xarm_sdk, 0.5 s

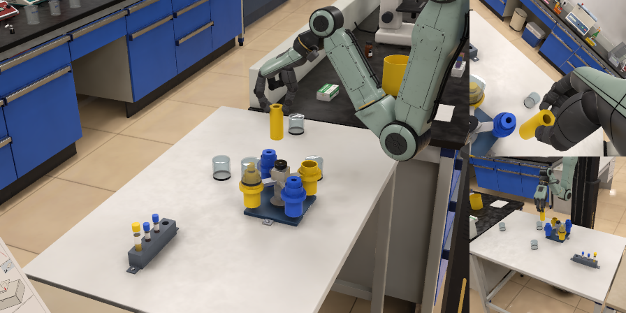R 474 127 1073, 0 0 -100, 87 50 0, 26, tips 20 33 148, 31 78 150, 7 79 150, -13 51 67. Base. Camera -666 1249 1755, 68 -58 -46, -66 -75 -3
arm.set_servo_cartesian([473.6, 126.6, 1073.0, -180.0, 0.1, 119.9])
arm.set_gripper_position(195)
arm.move_thumb(19.5, 33.0, 148.4)
arm.move_index(31.3, 78.1, 149.9)
arm.move_middle(7.0, 78.9, 150.0)
arm.move_ring(-13.4, 51.3, 67.0)
base.move(0.0, 0.0, 0.0)

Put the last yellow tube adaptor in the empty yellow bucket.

arm.set_servo_cartesian([472.9, 126.5, 1073.4, -180.0, 0.1, 119.9])
arm.set_gripper_position(87)
arm.move_thumb(22.9, 67.3, 135.5)
arm.move_index(28.3, 59.6, 144.0)
arm.move_middle(6.9, 61.2, 142.2)
arm.move_ring(-13.3, 51.3, 66.9)
base.move(-82.8, 0.0, 0.0)
